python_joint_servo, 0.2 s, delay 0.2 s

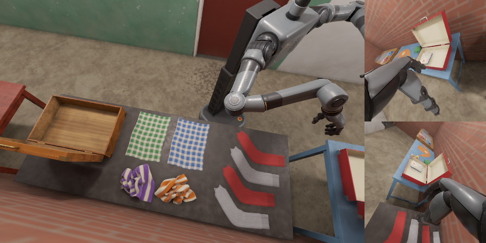R joints 34 70 -18 133 69 -79 34, 520 -182 1266, 0 1 -100, 90 43 0, 45, tips 16 16 124, 26 77 124, 6 78 124, -15 77 121. L joints 32 81 -21 131 63 -79 55, 542 260 1261, 0 0 -100, -100 -1 0, 96, tips 17 13 122, 29 -106 123, 6 -107 125, -18 -107 121. Torso joints 835. Base. Camera 354 -910 1999, -30 25 -92, 60 80 3
right.servo_j([0.599, 1.225, -0.323, 2.325, 1.201, -1.387, 0.601])
right.gripper.move(0.045)
right.move_thumb(0.016, 0.016, 0.124)
right.move_index(0.026, 0.077, 0.124)
right.move_middle(0.006, 0.078, 0.124)
right.move_ring(-0.015, 0.077, 0.121)
left.servo_j([0.567, 1.415, -0.369, 2.284, 1.094, -1.380, 0.961])
left.gripper.move(0.096)
left.move_thumb(0.017, 0.013, 0.122)
left.move_index(0.029, -0.106, 0.123)
left.move_middle(0.006, -0.107, 0.125)
left.move_ring(-0.018, -0.107, 0.121)
torso.move(0.835)
base.move(0.000, 0.000, 0.000)

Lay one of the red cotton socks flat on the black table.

right.servo_j([0.595, 1.228, -0.319, 2.328, 1.202, -1.386, 0.602])
left.servo_j([0.564, 1.418, -0.366, 2.288, 1.094, -1.379, 0.964])
base.move(0.025, -0.003, -0.255)
